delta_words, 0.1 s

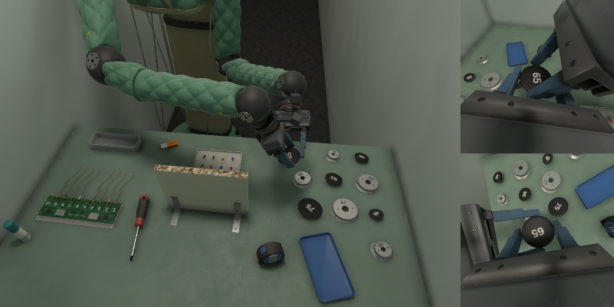R 136 678 543, 51 86 -7, -13 0 -99, 64. L 135 680 548, -10 44 -89, -97 16 19, 64. Camera 843, -4 78 63, 100 5 0

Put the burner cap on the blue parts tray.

R away 1 tipaway 0 open 15 L right 0 tipaway 0 close 10
